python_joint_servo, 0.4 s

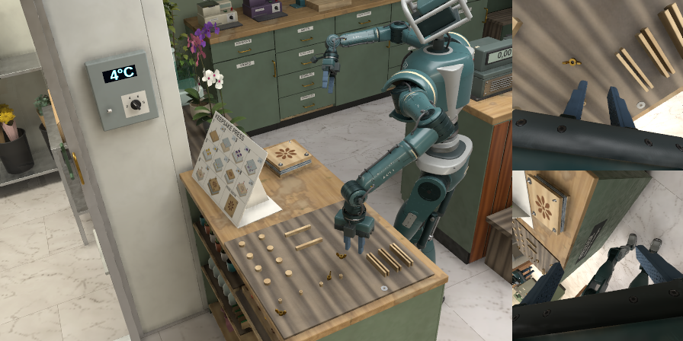R joints 92 34 -95 74 -54 74 -159, 526 -93 1069, -16 55 -82, 19 -80 -57, 110. L joints 70 129 -108 85 108 -60 41, 21 691 946, -1 -2 -100, -100 -5 1, 32. Torso joints 473. Base. Camera -494 1814 2034, 51 -67 -54, -82 -56 -9
right.servo_j([1.609, 0.593, -1.662, 1.297, -0.942, 1.291, -2.784])
right.gripper.move(0.110)
left.servo_j([1.227, 2.260, -1.884, 1.483, 1.888, -1.052, 0.713])
left.gripper.move(0.032)
torso.move(0.473)
base.move(0.000, 0.000, 0.000)

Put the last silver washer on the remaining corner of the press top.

right.servo_j([1.609, 0.592, -1.662, 1.296, -0.943, 1.291, -2.783])
left.servo_j([1.414, 2.295, -2.084, 1.157, 1.958, -1.057, 0.349])
